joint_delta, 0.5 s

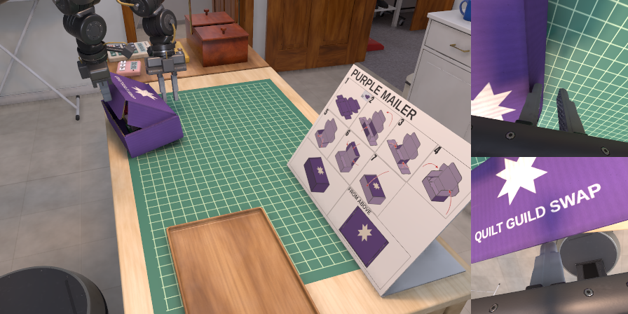R joints 112 4 -120 116 -47 -1 28, 443 -8 143, 11 19 -98, -15 -97 -21, 0. L joints 92 -2 -114 52 -59 28 53, 623 -2 90, -7 -29 -95, 99 -16 -3, 23. Torso joints 773. Base. Camera 259 -1010 624, 41 70 -58, 86 -50 0

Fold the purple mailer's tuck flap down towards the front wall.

R470454472411472551462500 L585622531630436495483537 B500500500
